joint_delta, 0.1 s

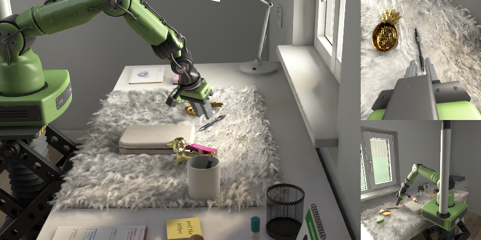R joints 2 66 5 82 -18 15 -48, 554 109 56, 27 37 -89, 81 -59 0, 26. Torso joints 223. Camera 601 -1466 697, -7 92 -39, 100 6 -5

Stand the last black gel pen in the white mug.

R494538500474504487498500
